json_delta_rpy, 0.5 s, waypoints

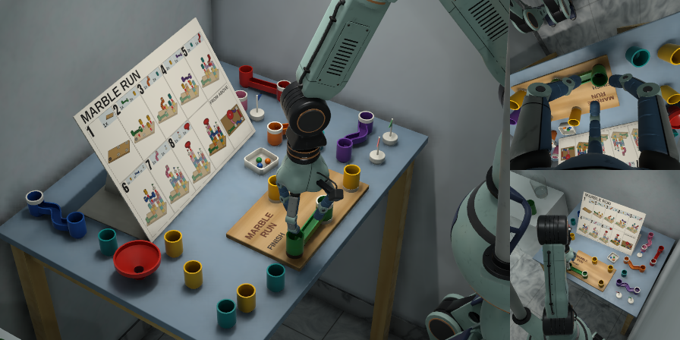R 288 245 112, 0 -1 -100, 70 71 0, 48, tips 0 -32 147, 28 16 147, -28 16 147. Base. Camera -347 1207 1202, 47 -60 -65, -80 -61 -1

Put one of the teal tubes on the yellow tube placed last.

{"arm": {"position": {"x": -9.0, "y": 93.4, "z": -24.9}, "rotation": {"roll": 0.6, "pitch": 0.2, "yaw": 4.5}, "index": {"index_x": 0.4, "index_y": 0.3, "index_z": -0.4}, "middle": {"middle_x": -0.3, "middle_y": 0.0, "middle_z": -0.4}}}
